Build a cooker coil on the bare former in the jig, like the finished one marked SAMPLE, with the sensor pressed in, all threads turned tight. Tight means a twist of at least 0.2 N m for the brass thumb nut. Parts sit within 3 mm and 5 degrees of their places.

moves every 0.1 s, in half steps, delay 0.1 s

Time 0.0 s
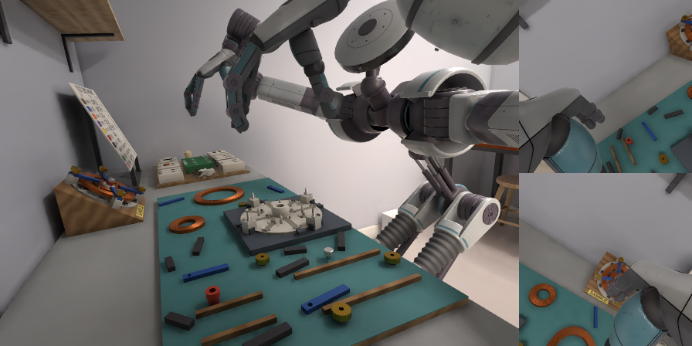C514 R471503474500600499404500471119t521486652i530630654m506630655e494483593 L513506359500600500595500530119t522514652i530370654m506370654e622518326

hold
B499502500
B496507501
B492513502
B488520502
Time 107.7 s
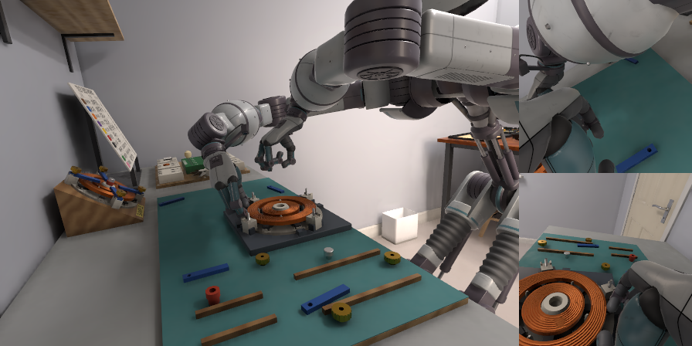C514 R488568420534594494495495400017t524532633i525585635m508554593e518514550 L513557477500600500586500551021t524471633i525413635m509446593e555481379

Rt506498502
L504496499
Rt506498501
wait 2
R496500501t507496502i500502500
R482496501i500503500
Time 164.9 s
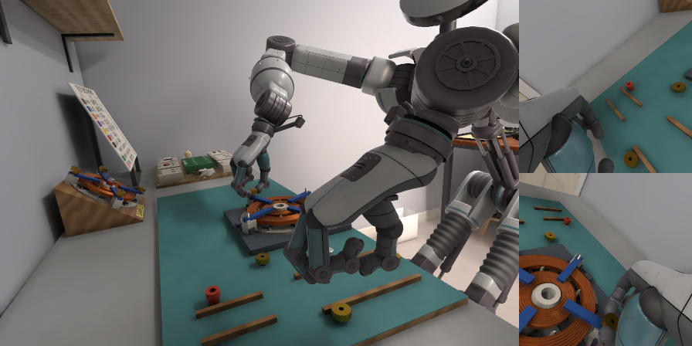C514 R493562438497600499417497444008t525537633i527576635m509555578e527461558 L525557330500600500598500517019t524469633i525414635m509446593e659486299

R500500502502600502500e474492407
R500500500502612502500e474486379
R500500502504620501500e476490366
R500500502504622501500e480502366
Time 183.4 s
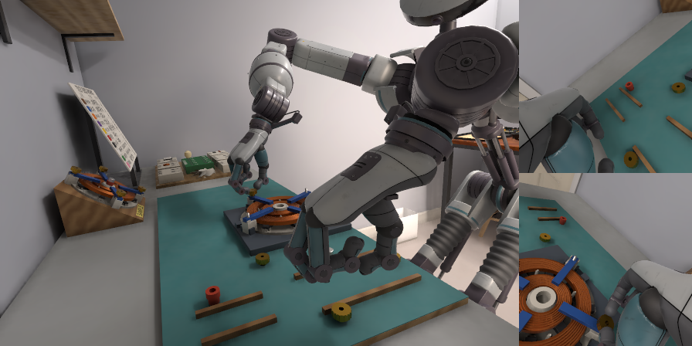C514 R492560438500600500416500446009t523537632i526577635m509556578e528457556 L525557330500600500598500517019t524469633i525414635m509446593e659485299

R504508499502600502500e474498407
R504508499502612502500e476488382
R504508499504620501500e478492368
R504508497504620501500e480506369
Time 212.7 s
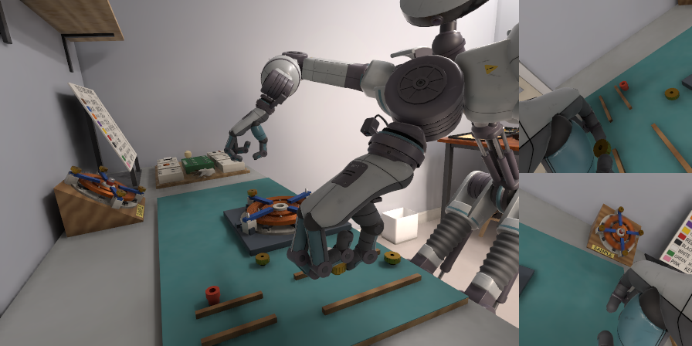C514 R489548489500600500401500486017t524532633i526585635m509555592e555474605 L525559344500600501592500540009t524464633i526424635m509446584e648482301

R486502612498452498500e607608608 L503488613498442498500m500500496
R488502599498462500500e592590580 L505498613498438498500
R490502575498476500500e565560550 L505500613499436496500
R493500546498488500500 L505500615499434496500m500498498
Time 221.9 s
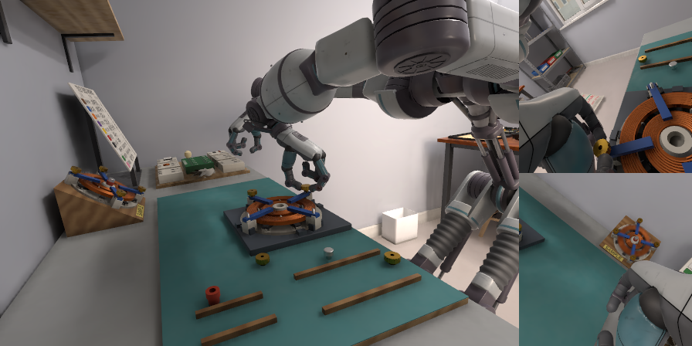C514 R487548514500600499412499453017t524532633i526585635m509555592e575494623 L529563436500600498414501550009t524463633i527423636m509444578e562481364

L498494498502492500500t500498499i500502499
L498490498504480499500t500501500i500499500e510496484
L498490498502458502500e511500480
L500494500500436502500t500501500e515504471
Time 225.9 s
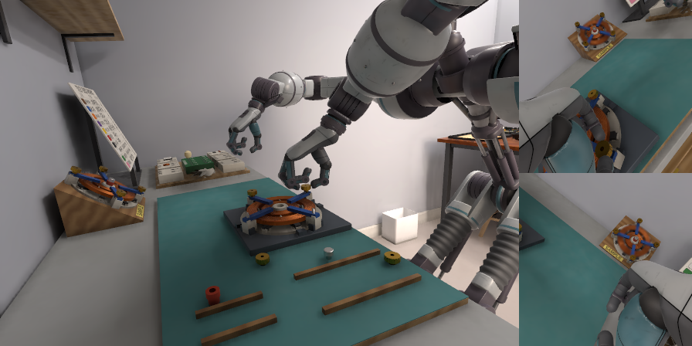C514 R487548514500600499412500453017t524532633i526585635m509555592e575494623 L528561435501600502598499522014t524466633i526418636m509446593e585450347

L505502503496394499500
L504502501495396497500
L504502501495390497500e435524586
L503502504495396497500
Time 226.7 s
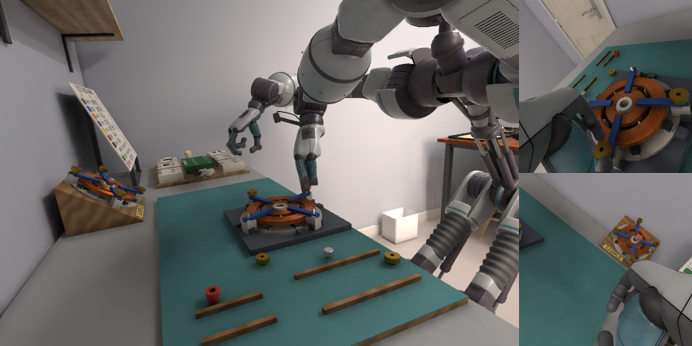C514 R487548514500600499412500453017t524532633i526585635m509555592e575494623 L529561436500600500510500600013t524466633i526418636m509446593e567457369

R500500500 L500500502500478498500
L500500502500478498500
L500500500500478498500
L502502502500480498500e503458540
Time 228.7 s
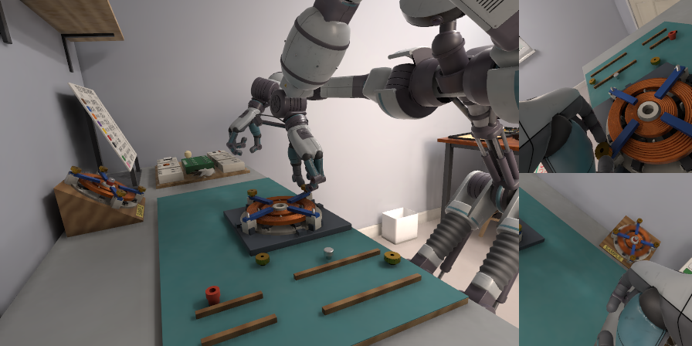C514 R487548514500600499412499453017t524532633i526585635m509555592e575494623 L529561436501600500473500596010t525465633i526423635m509446592e572431396

L500502500502600502500m500500496e493592347
L500502498502612502500t500491497m500500496e502612331
L500502498502616502500i502509496m500500496e525580356
L500504498502618502500m500500496e550528386
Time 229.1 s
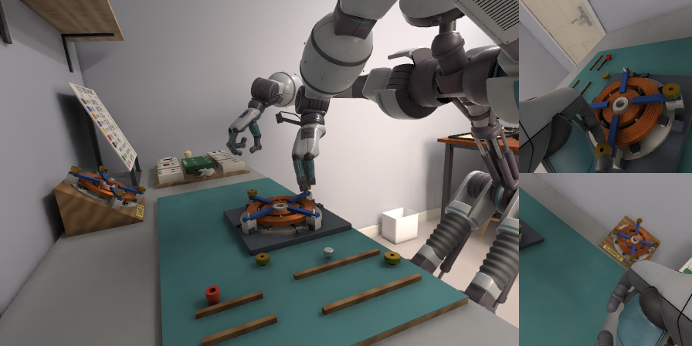C514 R487548514500600499412499453017t524532633i526585635m509555592e575494623 L529561436501600500543500590009t525464633i526423635m509446586e572449365

L500504500502620502500m500500496e569502393
L502504500504620501500e581504391
L502504500504620499500i501509497m500500496
L502502500504614499500e583514403
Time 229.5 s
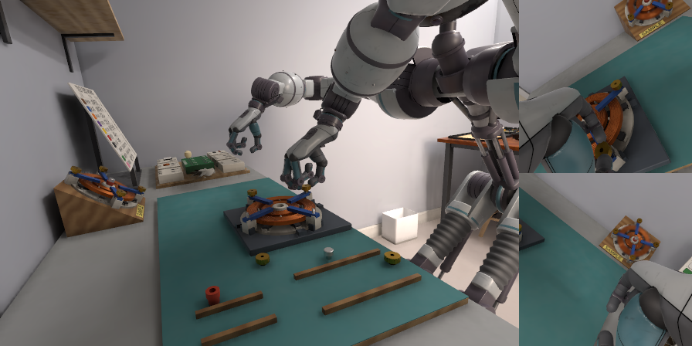C514 R487548514500600499412499453017t524532633i526585635m509555592e575494623 L528561436501600499596500527009t524463633i527423635m509446582e587450344

L502504500504604499500e571504429
L502502500504588501500t501491497m500499498
L502502500504562499500e533488480
L502504500504540499500
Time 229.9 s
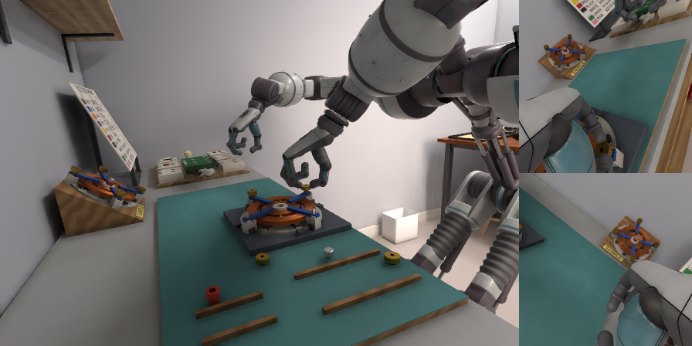C514 R487548514500600499412499453017t524532633i526585635m509555592e575494623 L528561436500600499591500459009t524463633i526423635m509445579e598448335

L500504500502530500500e508476509
L502504500502530500500
L502504500502530498500
L502504500502528498500
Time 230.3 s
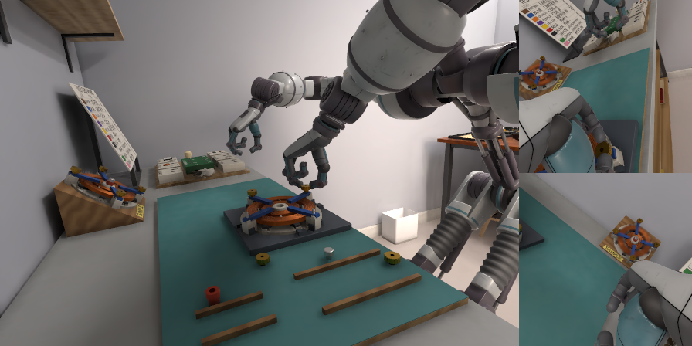C514 R487548514500600499412499453017t524532633i526585635m509555592e575494623 L528561436500600500579500439009t524463633i526423635m509445578e599442338

L502504498500528500500
L500504498500528500500e494476523
L498504500500530500500e497526480
L498504500500532500500
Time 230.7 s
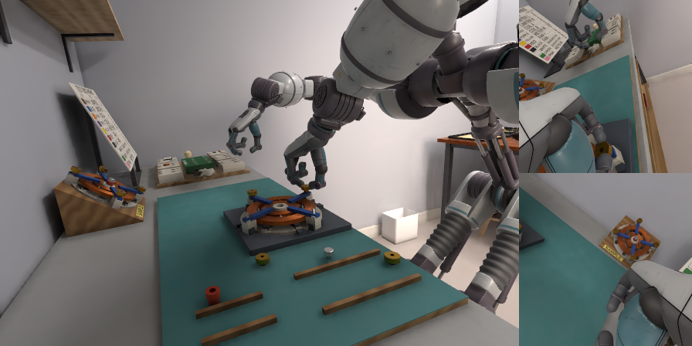C514 R487548514500600499412499453017t524532633i526585635m509555592e575494623 L528561436500600500565500424009t524463633i526423636m509445578e598439341

L500504500502532498500
L500504500502532498500
L500502500500532498500
L500502500500532500500
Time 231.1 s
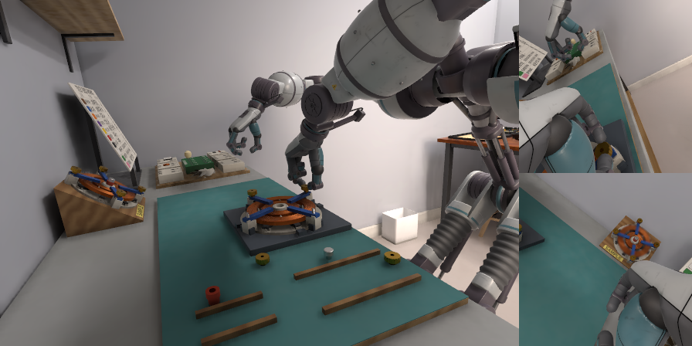C514 R487548514500600499412499453017t524532633i526585635m509555592e575494623 L528561436500600500546500411009t525463633i526423636m509445578e598458329

L500502500502532500500
L500502500502542500500e485574484
L500502500500562498500
L500502502500576498500e459580509
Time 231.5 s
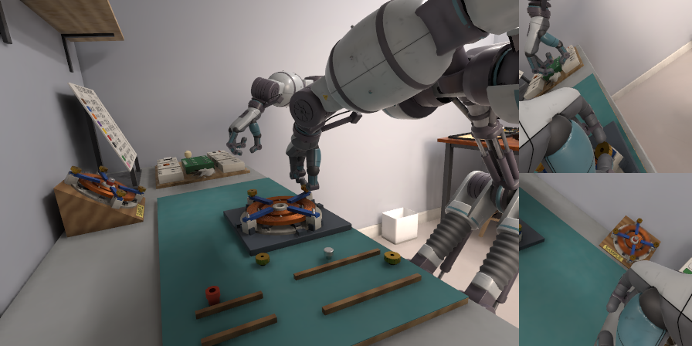C514 R487548514500600499412499453017t524532633i526585635m509555592e575494623 L528561436500600500520500402009t525463633i526423636m509445578e595473326

Re498504500 L498504502502592498500e442572530
L498504502500608498500e424558555
L500504502500618498500e416542571
L500502502500620498500e411526588
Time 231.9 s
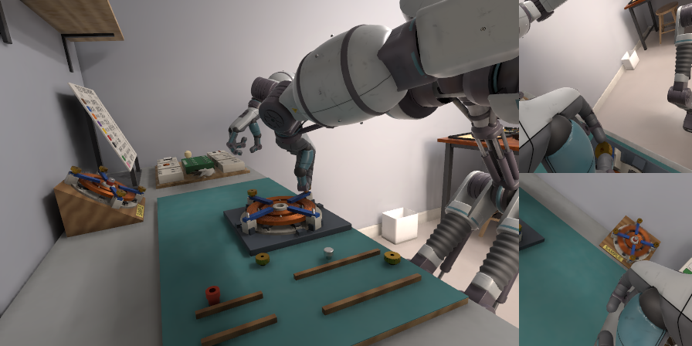C514 R487548514500600499412499453017t524532633i526585635m509555592e575494623 L529561436499600500452500412009t525463633i526423636m509445578e582486335

L500502502498620498500e418510593
L500504502498620498500e426500593
L500504502496620499500
L500504502496620501500e447490582
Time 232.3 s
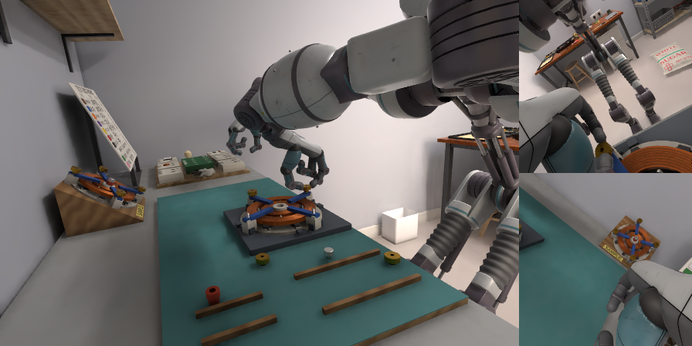C514 R487548514500600499412500453017t524532633i526585635m509555592e575493622 L529561436500600502402500479009t525463633i526423636m509445578e568487352

L500502502496606501500e461460571
L500502500496582501500e477446555
L500502500496552501500
hold
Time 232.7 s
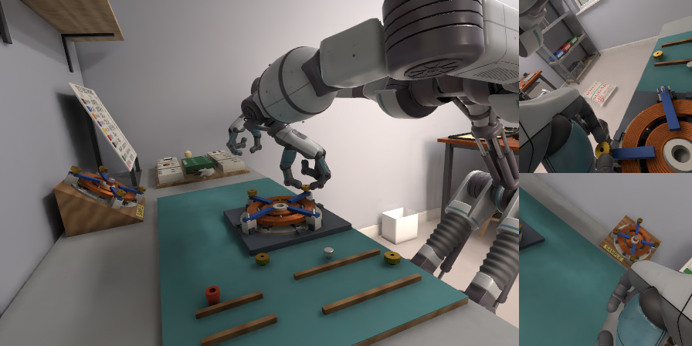C514 R487548514500600499412500453017t524532633i526585635m509555592e575494623 L529561436500600501411500545009t525463633i526423636m509445578e563480362

L500502500498506500500
hold
Lt501492497
L498502502498496500500t501496498i501504498
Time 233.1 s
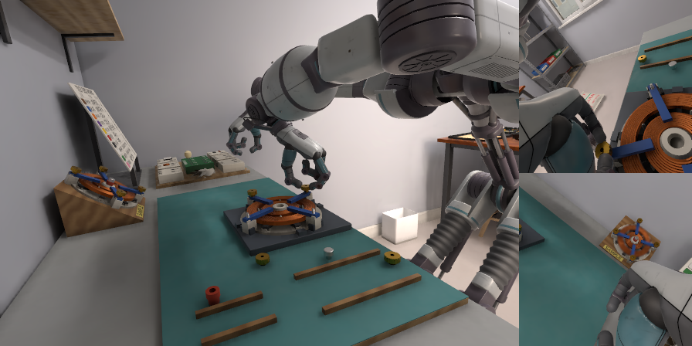C514 R487548514500600499412500453017t524532633i526585635m509555592e575494623 L529561436500600501414500550009t525463633i526423636m509445578e563480362

L498502502498488500500t500501500i500501500
Re500502500 L498502500500470500500i500499500e505500493
L498502500500448500500t500501500
L498502502500422500500t500501500i500499500e518510463
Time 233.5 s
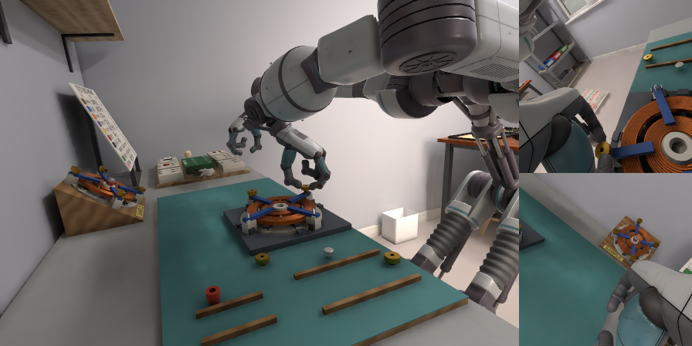C514 R487548514500600499412500453017t524532633i526585635m509555592e575494623 L529561436500600500407500537010t525464633i526422636m509445578e564481361

L498502502500398500500t500502500i500498500e531510444
L498500500502384500500t500503500i499497500e545506428
L497500496502380500500t500503500e559504415
L497498496502380500500t500501500m500501503e572494411
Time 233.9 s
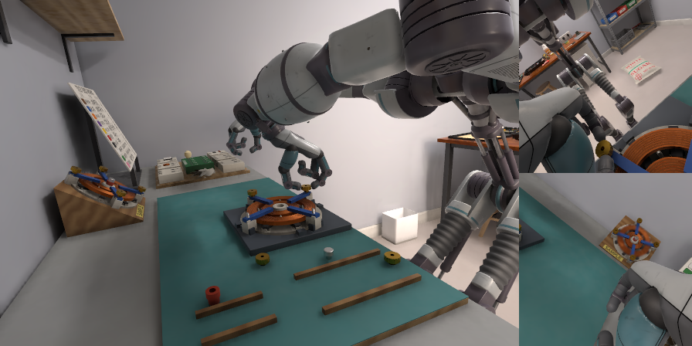C514 R487548514500600499412499453017t524532633i526585635m509555592e575493623 L529562437500600499406499465014t525467633i526419636m509445578e572482348

L500498498502380502500t500499500i500499499m500501507e580486410
L500500498504382501500t499498500i500500499m500500507e585478415
L500498498504384501500m500500508e585456429
L500498498504394501500m500500507
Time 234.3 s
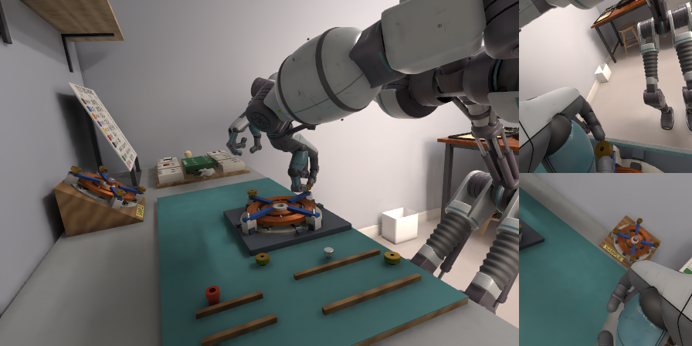C514 R487548514500600499412499453017t524532633i526585635m509555592e575494623 L528562436501600498465499406014t524466633i526418635m509445585e587475332

L502498498503410504500m500500506e562428471
L502498500503422504500m500500504e546406498
L502498500502434502500
L502498500502456502500
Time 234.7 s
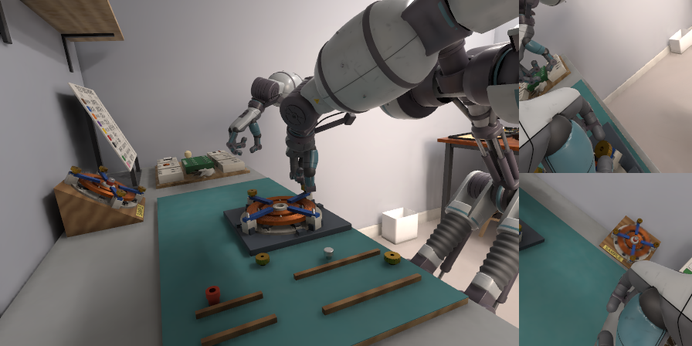C514 R487548514500600499412500453017t524532633i526585635m509555592e575494623 L528562436501600499527499404013t524466633i526418635m509446592e596457331

L500498500500476502500
L500502498500484502500
L500502498500486502500
L502500500498486500500
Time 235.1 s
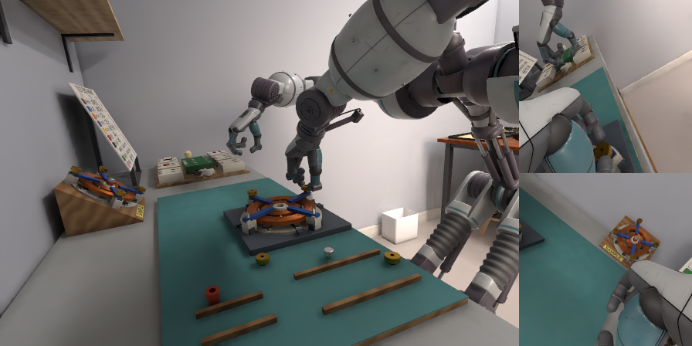C514 R487548514500600499412500453017t524532633i526585635m509555592e575494623 L528562436501600500545500411014t524466633i526418635m509446592e598448335

L500498500498486500500
L500500500500486500500e499456533
L500502500500486500500e499456533
L500500500500484500500e498454539
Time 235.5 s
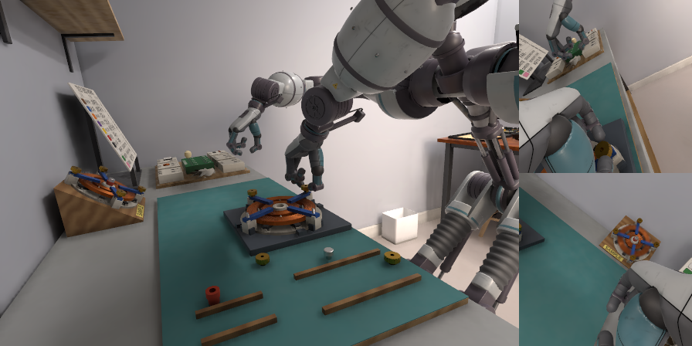C514 R487548514500600499412499453017t524532633i526585635m509555592e575494623 L528561436501600500554500416013t524466633i526418635m509446593e597439342

L500500500498486502500
L500500498498486500500e496442560
L500498498498484500500e497452553
L500500500500484500500e497462543
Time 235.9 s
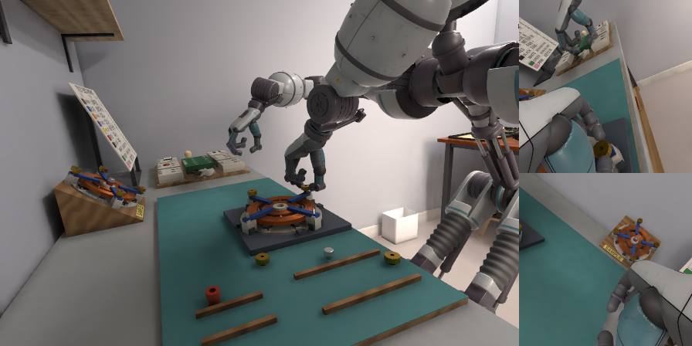C514 R487548514500600499412500453017t524532633i526585635m509555592e575494623 L528561436500600500563500422013t524466633i526418635m509446593e597429352

L504502501500486500500
L502500502500488498500
L500500498500480500500
L500500498500462500500
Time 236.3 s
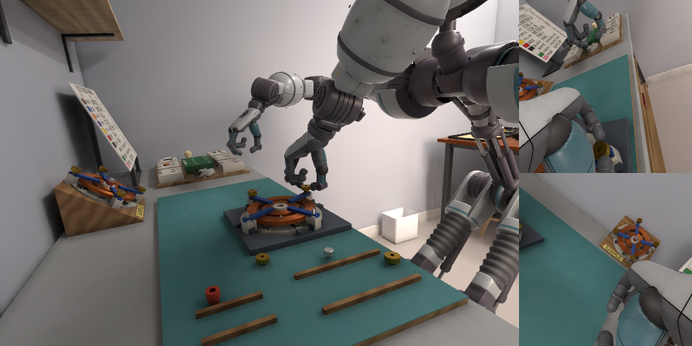C514 R487548514500600499412500453017t524532633i526585635m509555592e575494623 L529562436501600500570499429013t524466633i526418635m509446593e597432348

L499500496500446502500
L497498496498440502500
L498498500498434502500e480544487
L500500502498418500500e461522521
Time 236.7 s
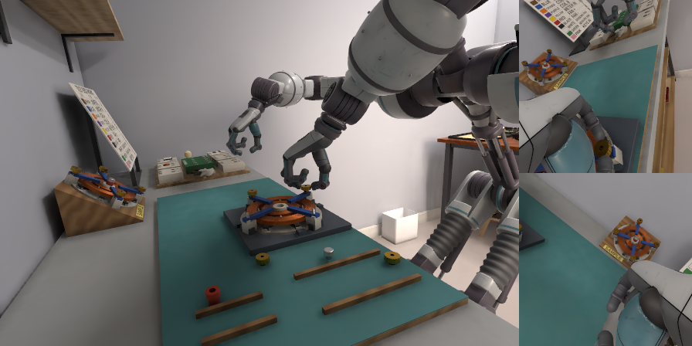C514 R487548514500600499412500453017t524532633i526585635m509555592e575494623 L529561435501600500592499460013t524466633i526418635m509446593e596448336

L502500502498402500500e441508550
L502500502498390500500e423496584
L502500502496384501500
L503502504494382499500e412494614
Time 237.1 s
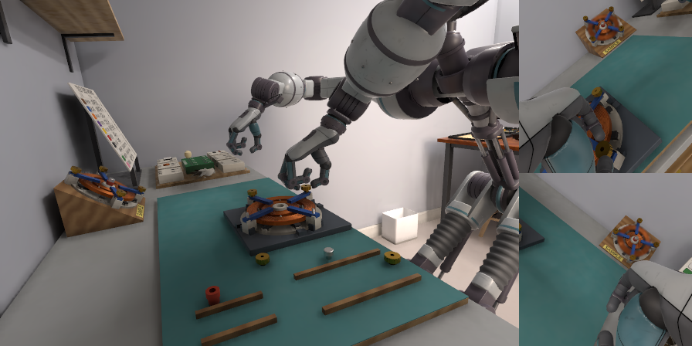C514 R487548514500600499412500453017t524532633i526585635m509555592e575494623 L529561435500600502595499531013t524466633i526418635m509446593e583449349

L503502504493382497500e419500613
L503500504495382497500e432508603
L505502503495388497500
L505502503495420497500
